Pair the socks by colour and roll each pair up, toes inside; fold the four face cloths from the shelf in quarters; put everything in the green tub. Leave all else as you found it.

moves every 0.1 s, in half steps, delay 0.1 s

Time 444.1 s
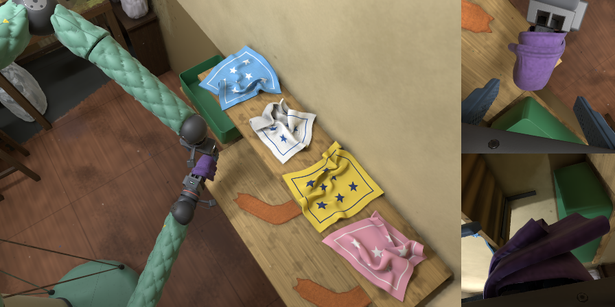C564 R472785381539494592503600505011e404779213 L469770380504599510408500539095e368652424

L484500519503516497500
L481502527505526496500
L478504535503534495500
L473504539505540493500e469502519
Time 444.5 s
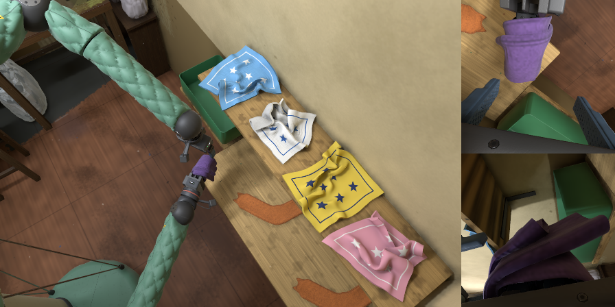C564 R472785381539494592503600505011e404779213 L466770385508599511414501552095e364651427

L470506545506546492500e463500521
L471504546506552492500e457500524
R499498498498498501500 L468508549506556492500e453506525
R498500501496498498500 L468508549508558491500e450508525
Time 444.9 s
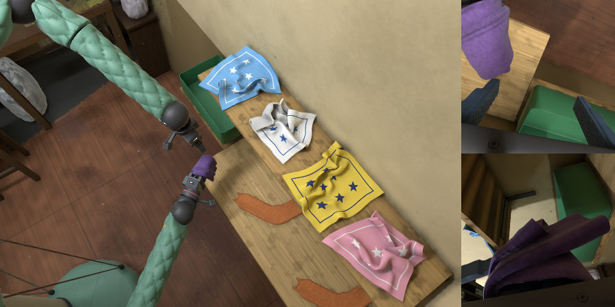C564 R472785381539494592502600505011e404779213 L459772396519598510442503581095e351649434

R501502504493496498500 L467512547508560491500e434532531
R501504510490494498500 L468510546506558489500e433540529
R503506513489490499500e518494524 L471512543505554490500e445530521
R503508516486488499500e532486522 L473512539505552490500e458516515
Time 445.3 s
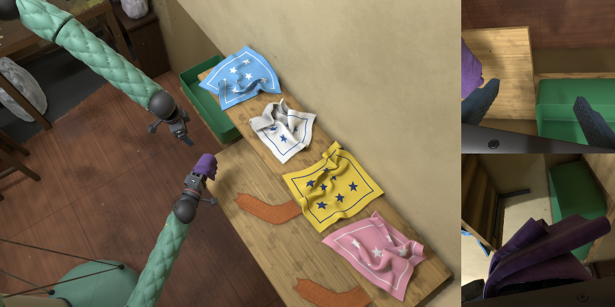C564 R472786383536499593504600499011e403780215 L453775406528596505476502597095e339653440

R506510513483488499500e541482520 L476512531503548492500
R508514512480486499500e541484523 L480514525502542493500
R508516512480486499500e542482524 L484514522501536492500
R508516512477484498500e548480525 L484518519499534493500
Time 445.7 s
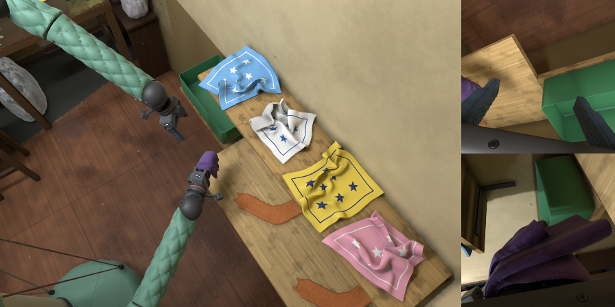C564 R474790387525512596506599486011e408777218 L448779413535594495513500599095e328655443

R505518509477484498500e547478523 L486524515496534493500
R507516508477486498500e549476523 L486532515495536491500
R507518505479486500500e548476522 L489538515496538490500
R510518502480488499500e548476522 L488544513495540488500
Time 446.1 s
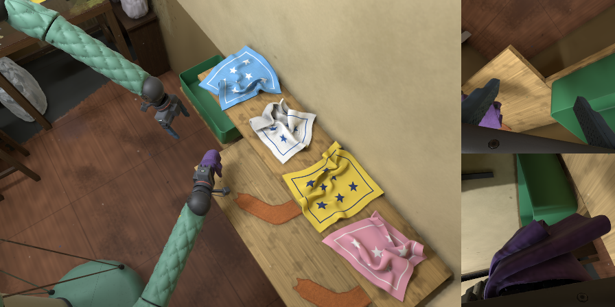C564 R475794389516526595509596472011e414775220 L446785417537592484535502594095e324659444

R507520499480488499500e542476522 L489546512494540490500
R508520501477490498500 L489548512494542490500
R508522501476490500500 L491544508492540488500
R513524502473492497500 L489548509492538488500
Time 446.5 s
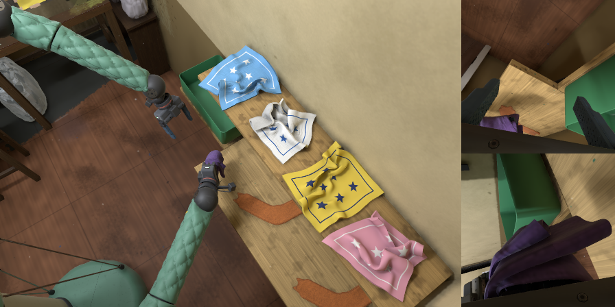C564 R478800390508543590513589457011e423770224 L444796420537587467564503577095e318677443

R514526501470494496500 L489544509494534490500
R516526500470494496500 L492540507495532491500
R520524499469496495500 L494536505493528492500
R522524495469500495500 L497528503495524494500e526550478
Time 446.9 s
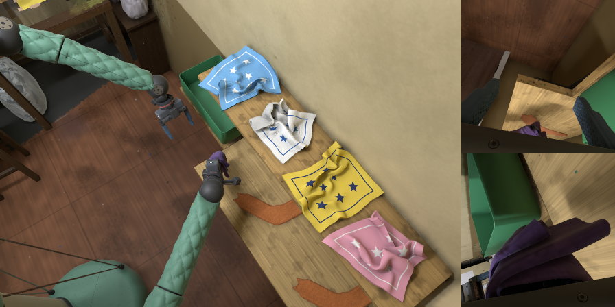C564 R481805391506558581517579441011e428767228 L442805423533583455579502562095e316689441

R523516493469502495500 L496520501498518494500e524536482
R522516492471504494500 L496512501499510496500
R515506495480502496500
L499498498500502500500
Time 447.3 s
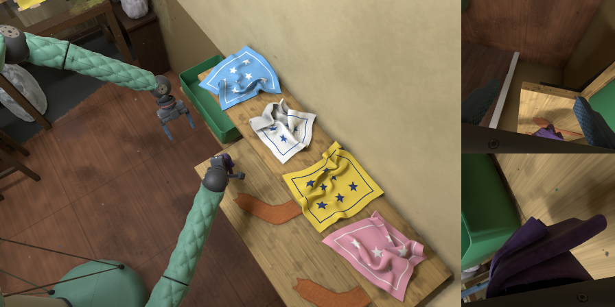C564 R486810390510575566519564425011e433762235 L442810423531581450585500553095e318696439

hold
R500496497
hold
hold
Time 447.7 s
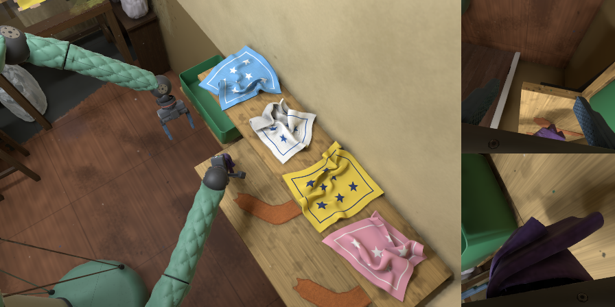C564 R486810390510575565519563425011e434761235 L442810423531581449585501552095e318696438

hold
L500498497
hold
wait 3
R499498496497502500500
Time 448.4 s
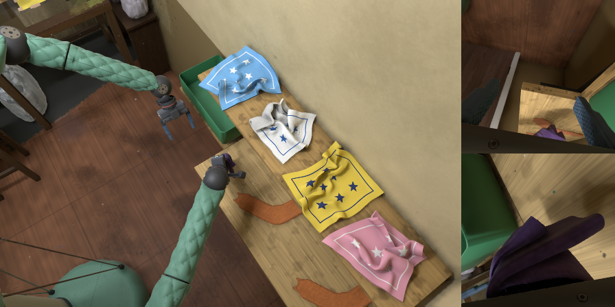C564 R486810390510575565519563425011e434761236 L442810423531581449585501552095e318696438

R499498496494502500500 L500494497499500498500
R499498496489500499500 L499494496497500497500
R499500496484500500500 L499494496495500497500
R500500494483502502500 L502492496493500495500
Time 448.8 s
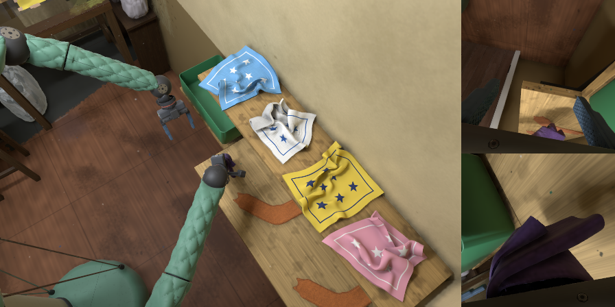C564 R486811390511579561518558421011e434761237 L442810423532580448585500552095e318696438

R502500493483502502500e507484542 L502492496492500494500
R502500493483502502500 L500492494489500494500
R500500494483502502500 L499492496489500494500
R500498494487502500500 L499492496489500494500
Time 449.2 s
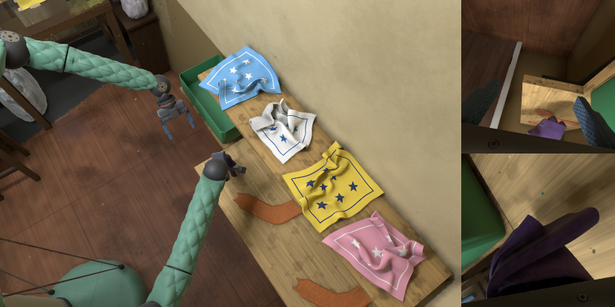C564 R487812389511586550516548414011e436758241 L442809423535574443585501552095e316700437

R499496496493502501504 L500492494491500492500
R499498496496500501500 L500492494492500494500
R499496498498500501506 L502490496492500494500
R499496498500500500500 L499494496492500497500
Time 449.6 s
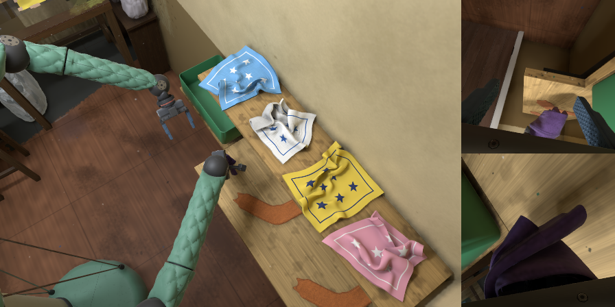C564 R487811389510589545515544411017e437756244 L443808422538568437585500552095e314704436

R497498497500500500503 L499494496492500497500
hold
R500496497500500500503 L502494496497500497500
hold
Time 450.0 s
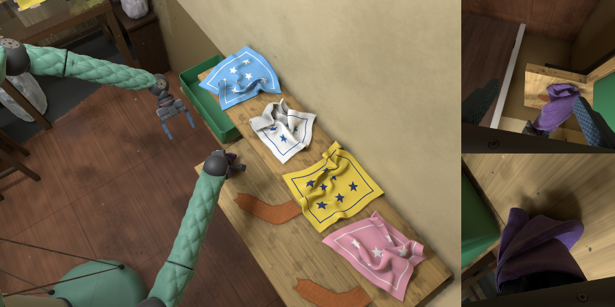C564 R487812389510589545515543411022e437756244 L443807422540565435585501552095e313706435

hold
hold
R499498496500500500497
hold
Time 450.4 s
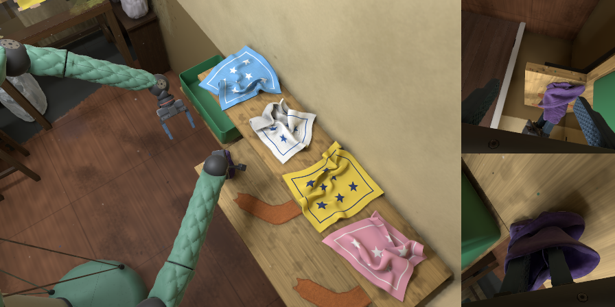C564 R487812389510589545515543411022e438756244 L443807422540564434585500552095e313706435

R499496498
hold
R499496498502500499497
hold
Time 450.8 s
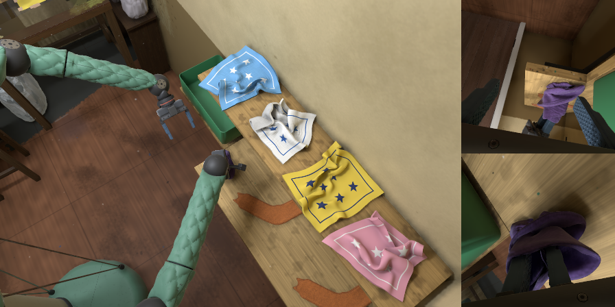C564 R487812389510589545516543411016e438756244 L443807422540564434585500552095e313706435

hold
hold
R500496497500500500497
hold
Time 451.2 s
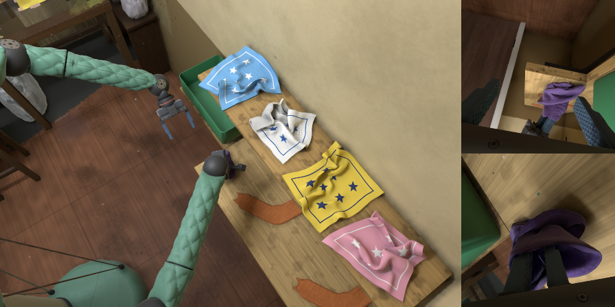C564 R487812389511588545516544411013e437756244 L443807422540564434585500552095e313706435

hold
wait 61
R502498493500500500503
R502498490500500500509
R502498490
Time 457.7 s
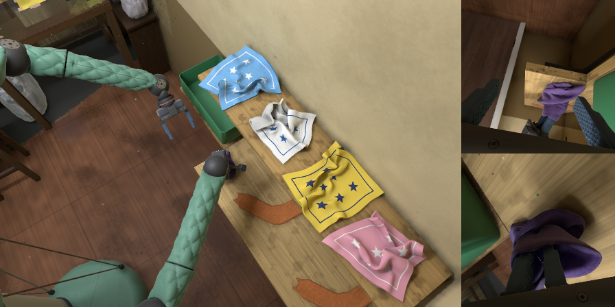C564 R487812388511589545516543411022e438756243 L443807422540564434585500552095e313706435

R499496490501500502507
R499496490
R499496490500500500503
R501496492
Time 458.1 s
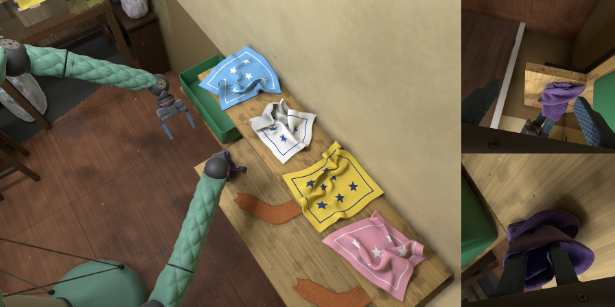C564 R487812387510588546515544411032e438757242 L443807422540564434585500552095e313706435

hold
R500498494501504502500
R498498494502512506500
R495498497502520511500
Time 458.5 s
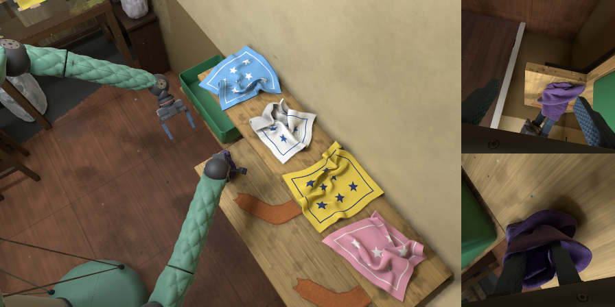C564 R488812386511588546513544411032e438757241 L443807422540564434585500552095e313706435

R493496498503530516500e475512527
R492496499504540520500
R487498498505546524500
R490496501507552526500e477506525
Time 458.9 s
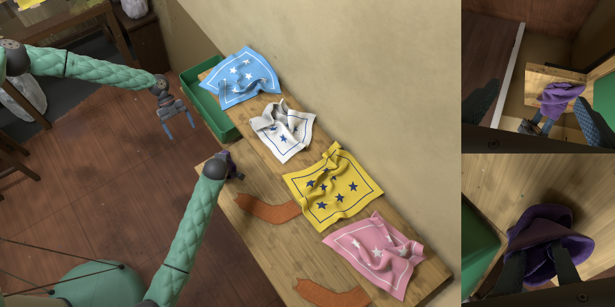C564 R486812386510589545486546412032e433760242 L443807422540564434585500552095e313706435

R487498500506558529500e484502524
R487496503508560530500e493496522
R490494504507562533500e500494521
R491492505507564533500e507490520
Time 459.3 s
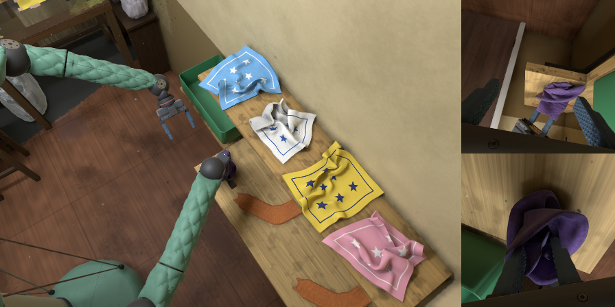C564 R484812387510589545442542430032e429762244 L443807422540564434585500552095e313706435

R491492508507564533500e498494525
R492492507506562532500e500492524
R492492507508560530500e507490523
R497490508506556529500e508488522
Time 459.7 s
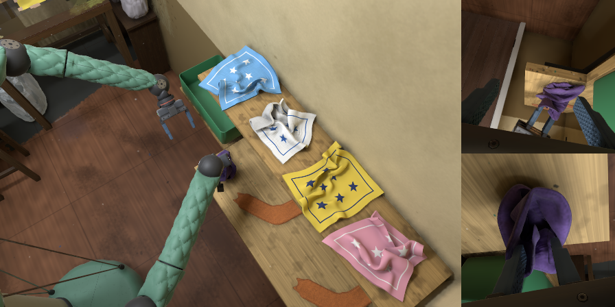C564 R482811389510589545409526467032e429762245 L443807422540564434585500552095e313706435

R495492507507550526500e495494528
R497494505505542522500e497492527
R497494503504536517500e505488522
R501494502503524513500
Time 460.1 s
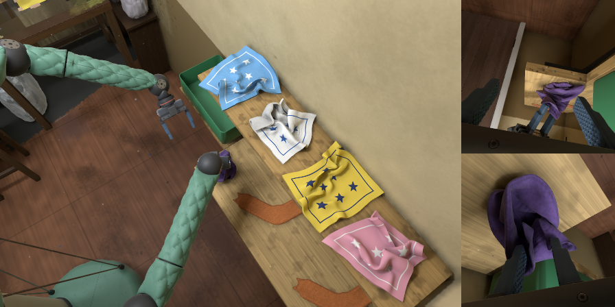C564 R481810391510588546401510502032e428762247 L443807422540564434585500552095e313706435

R500496500502516509500
R497496500501508504500
hold
hold
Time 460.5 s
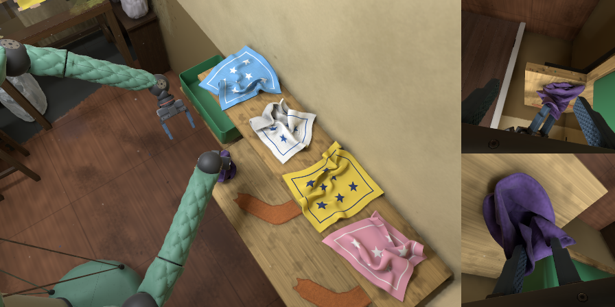C564 R481810391510588546401504512032e428762248 L443807422540564434585500552095e313706435

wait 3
R500498497
R502500499
R500502500
R498504501
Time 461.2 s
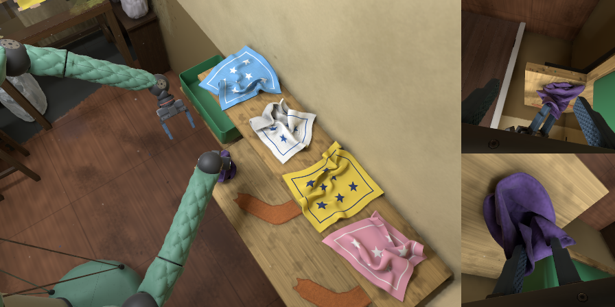C564 R482810391510588546401505512032e428762248 L443807422540564434585500552095e313706435

R498506501
R501506502
R501506502
R500504503
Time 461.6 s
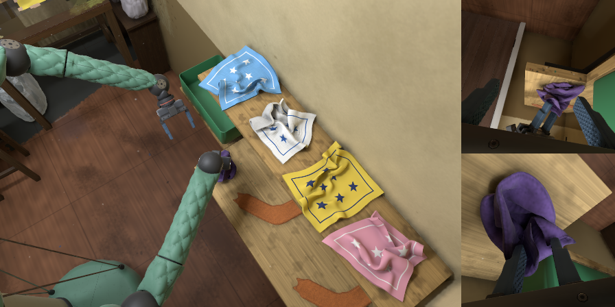C564 R482812392510588546401505512032e428761249 L443807422540564434585500552095e313706435

R498502501
R500500500500500500496
hold
R502496499500500500492
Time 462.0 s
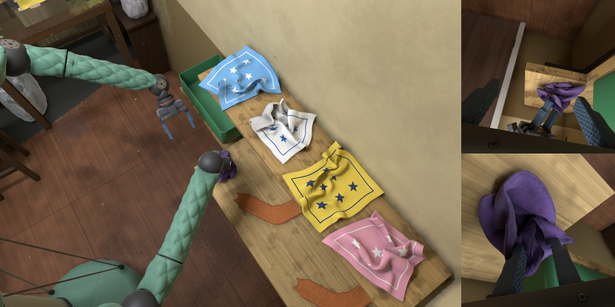C564 R482813393509589545401504512028e428761250 L443807422540564434585500552095e313706435

R503496497
R503496497500500500494
R502496496
R503496497500500500497
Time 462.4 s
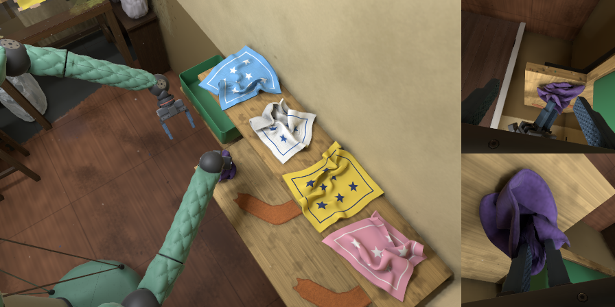C564 R483813393509589545401504512018e428761250 L443807422540564434585500552095e313706435

R503496497
R503496497502500499496
hold
R502496496500500500497
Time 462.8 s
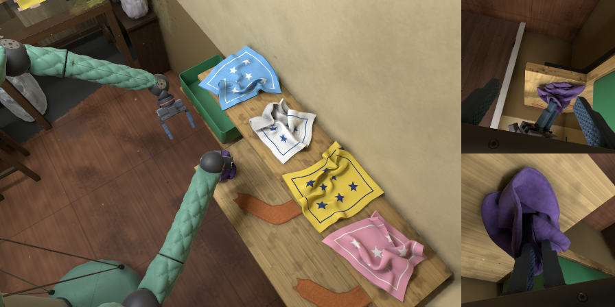C564 R483813393510588546401505512011e428761250 L443807422540564434585500552095e313706435

R503496497
R503496497500500500497
R503496497
hold
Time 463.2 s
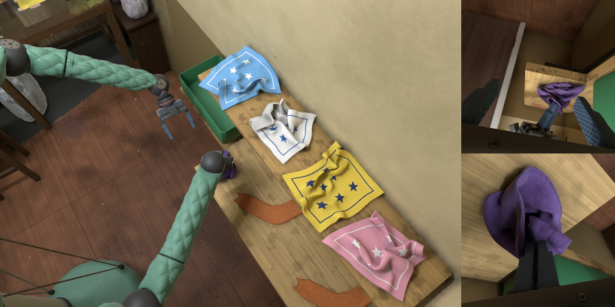C564 R484813393510589545401505512003e429760250 L443807422540564434585500552095e313706435

R503496497
R502496496
R502496496500500500490
hold
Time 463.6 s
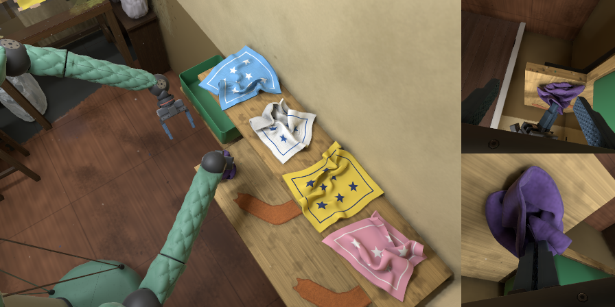C564 R485813393510589545401505512003e429760250 L443807422540564434585500552095e313706435

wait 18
R500494497501504502500
R500490497501508504500
R499484496504514507500e513488512
R499478496505520509500e521486506
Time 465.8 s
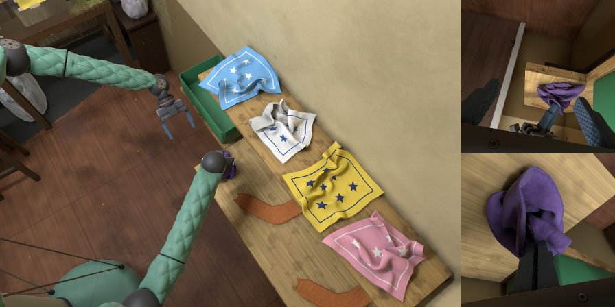C564 R485813392510589545401503515003e429760250 L443807422540564434585500552095e313706435

R500472494506526513500e511492506
R499468496509532516500
R497462497511538519500
R498458494511540519500e491502508
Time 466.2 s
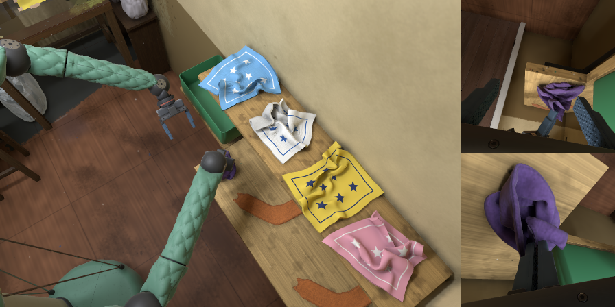C564 R485807392510587548407491536003e429761248 L443807422540564434585500552095e313706435

R498456491511544522500e503498500
R499454490514546525500e495502504
R499452490515546527500
R498450489515546527500e484508509
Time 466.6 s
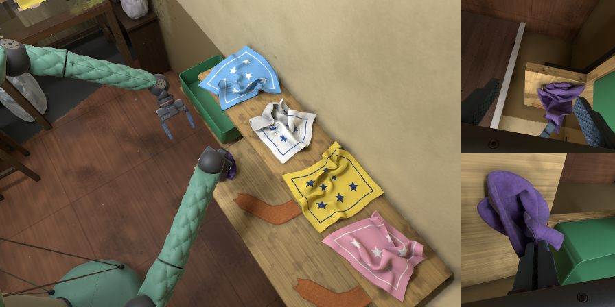C564 R485799391512585551423475559003e428763246 L443807422540564434585500552095e313706435

R497452487515546527500e497502500
R498452486515546527500
R498452486515542527500
R495452485514540528500e487506509
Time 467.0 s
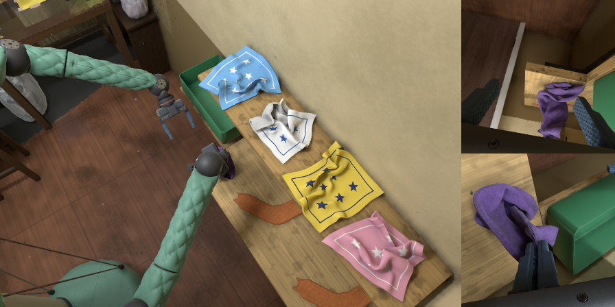C564 R484788389514581557456453577003e422766244 L443807422540564434585500552095e313706435

R498454483512538524500e506498498
R503456482513532521500
R503460479513530521500
R503458479513528521500
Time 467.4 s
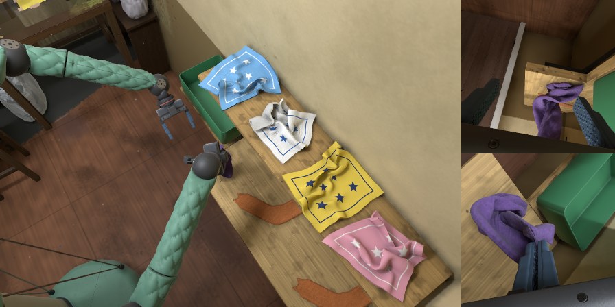C564 R484780386515578560483442580003e421768242 L443807422540564434585500552095e313706435

R504454478514530519500
R507454478513528518500
R505472485508518512500
R503486492
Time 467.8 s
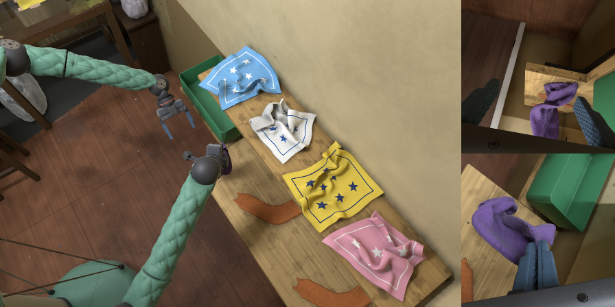C564 R485772382517575564509434575003e415771242 L443807422540564434585500552095e313706435

hold
hold
hold
L497496497
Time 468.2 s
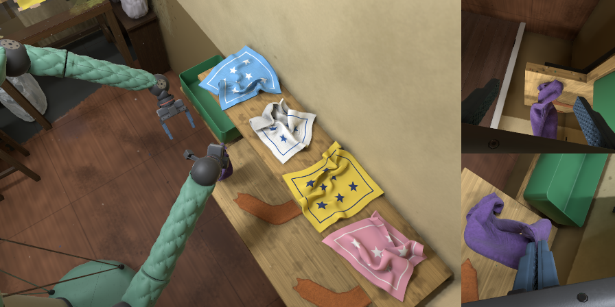C564 R486770381518575564512434574003e414771242 L443807422540564434585500552095e314706435

hold
hold
hold
hold
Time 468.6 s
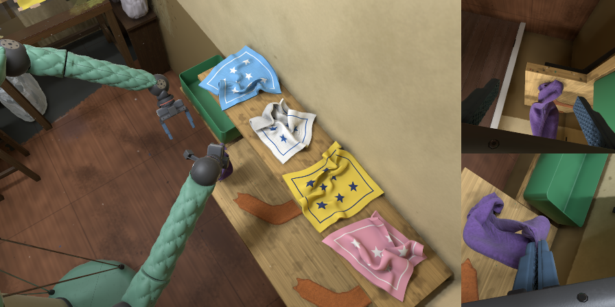C564 R486770381518575564512434574003e414771242 L443807422540564434585500552095e313706435

hold
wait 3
R499494498503502500500 L499492498
R499488498504504502500 L499488498e520500496
R500480497505506503500 L497482497
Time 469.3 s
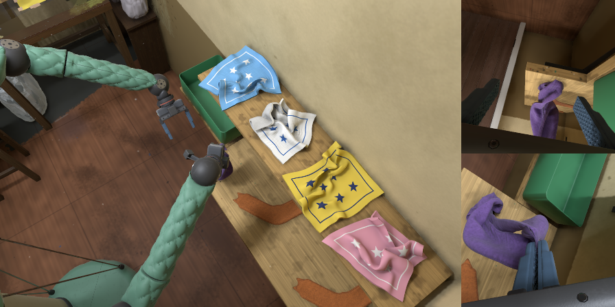C564 R486770381518574565514433573003e414771243 L443807422540564434585500552095e313705436

R502474499507508505500 L497476497499500498500
R502468499509510508500 L497470497
R500462500513512509500 L496464498499500498500
R500458497515514511500 L496460498497500500500
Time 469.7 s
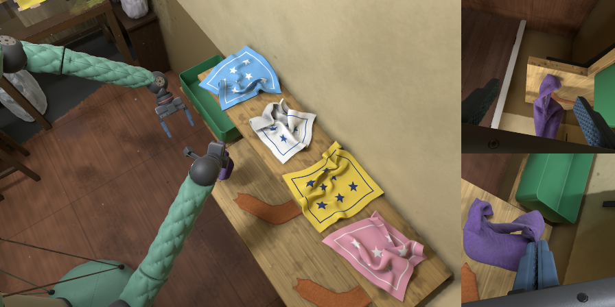C564 R486765381519571568520430568003e412771244 L442802422540563434585500552095e312704437

R499454498516516513500 L496456498497500500500e503490503
R499452498517516514500 L496452498499500498500e505486506
R496450498517516514500 L496450498497500497500e502486506
R495448497516516515500 L495450497
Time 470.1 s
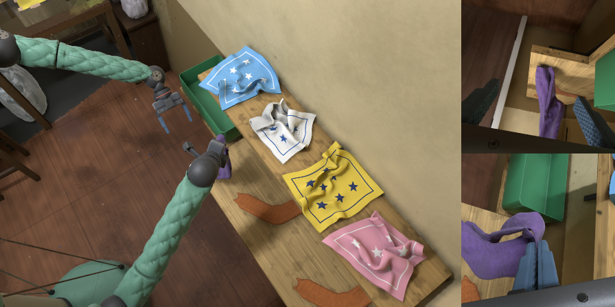C564 R486756382520565574534425557003e408773247 L441794422541562433585500552095e309699439

R492448497517516517500 L496450495497500500500
R490446495519514518500 L496450498497500500500
R488450495519512518500 L495452497497500497500
R489454494516512518500 L496454498497500497500
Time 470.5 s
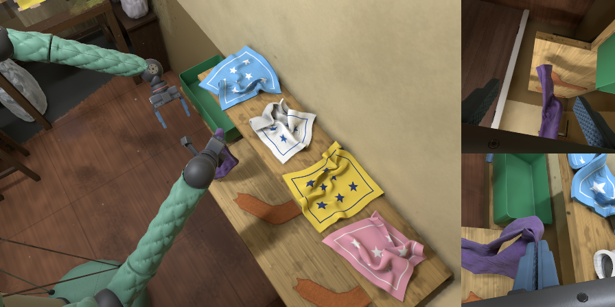C564 R484744381521557580551424541003e400774253 L440783422542560432585500552095e304694441

R488458495514512517500 L496454498e505488503
R488460495514510517500e497496515 L496456498499500498500e508488503
R488464495513508515500e517496496 L497462497499500498500e507492502
R491470492512506514500e516496500 L498470494497500500500
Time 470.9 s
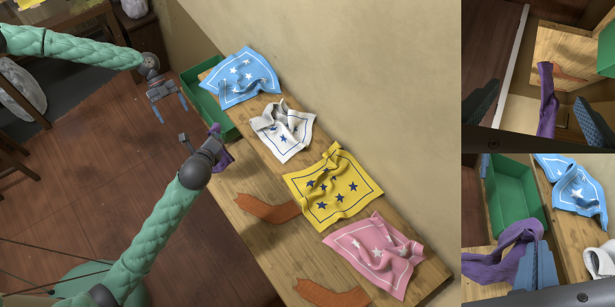C564 R481736381520551583562428530003e398774255 L440775423543558431585500552095e301691443

R492474494509504511500 L497472497
R492482497507502508500 L496480498
R493486498504502505500 L497486500499500498500
L500490497
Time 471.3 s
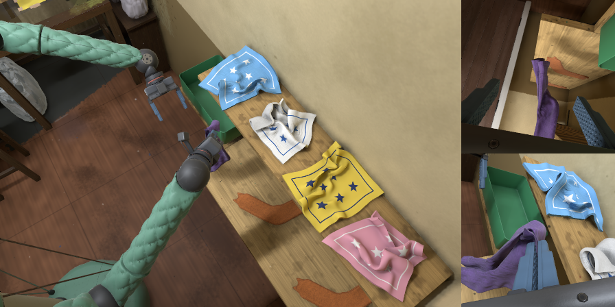C564 R480733380519549585567430525003e397774255 L439771423543558430585500553095e300689443

hold
hold
L499496496
hold
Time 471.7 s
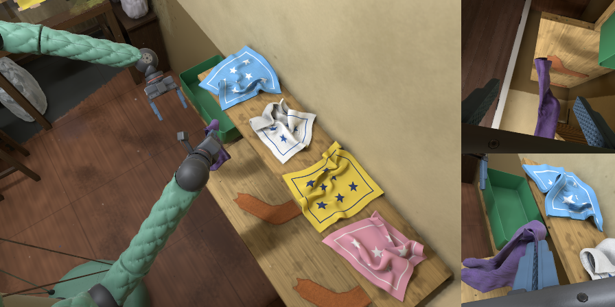C564 R480733381519549585567430525003e396774256 L440771423543557430585500552095e300689443

hold
hold
hold
hold
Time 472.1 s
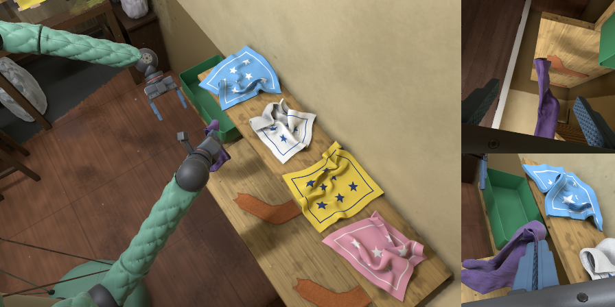C564 R480733381519549585567430525003e396774256 L439771423543557430585500553095e300689443

hold
hold
hold
hold
